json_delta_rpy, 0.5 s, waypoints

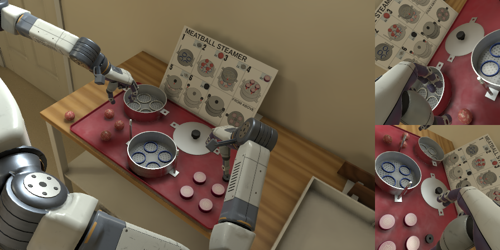R 569 -219 208, 0 0 -100, 37 93 0, 96, tips 15 -12 123, 23 106 124, 6 106 125, -10 40 66, -21 39 60. L 507 182 158, 0 0 -100, -95 31 0, 47, tips 15 -16 124, 24 -78 125, 6 -78 125, -10 -40 66, -22 -39 60. Base. Camera 26 -568 952, 53 47 -71, 75 -65 12

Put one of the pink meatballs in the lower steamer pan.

{"right": {"position": {"x": 0.3, "y": -0.2, "z": 0.3}, "thumb": {"thumb_x": -0.2, "thumb_y": 0.3, "thumb_z": 0.1}, "index": {"index_x": -0.6, "index_y": 0.1, "index_z": 0.0}, "middle": {"middle_x": 0.1, "middle_y": 0.0, "middle_z": 0.0}, "ring": {"ring_x": 0.0, "ring_y": 0.0, "ring_z": -0.1}, "little": {"little_x": -0.6, "little_y": -0.1, "little_z": 0.8}}, "left": {"position": {"x": -4.1, "y": 13.2, "z": -92.2}, "rotation": {"roll": 0.0, "pitch": 0.2, "yaw": -3.5}, "thumb": {"thumb_x": 0.2, "thumb_y": 0.1, "thumb_z": 0.0}, "index": {"index_x": 0.0, "index_y": -0.1, "index_z": 0.0}, "middle": {"middle_x": 0.0, "middle_y": -0.1, "middle_z": 0.0}, "ring": {"ring_x": 0.0, "ring_y": 0.0, "ring_z": 0.1}, "little": {"little_x": 0.2, "little_y": 0.2, "little_z": 0.3}}, "base": {"forward": 0.0, "left": 0.1, "turn_left": 0.0}}
